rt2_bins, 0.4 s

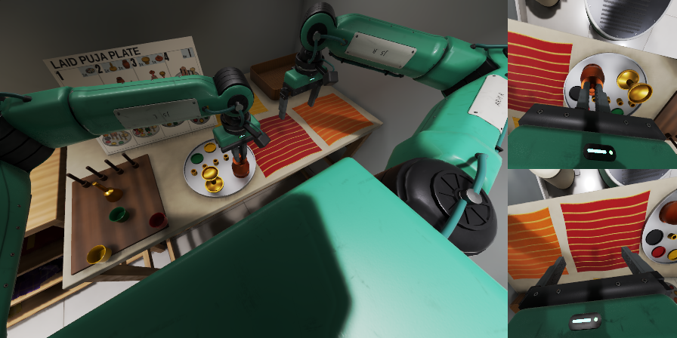R 430 -399 907, 0 0 -100, 0 100 0, 110. L 398 -166 851, 0 0 -100, 1 100 0, 11. Base. Head -32 57. Camera 114 -40 1259, 46 -28 -84, -53 -85 0

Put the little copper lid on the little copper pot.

0 128 128 128 128 128 128 0 128 128 122 128 128 128 236 128 128 128 128 128
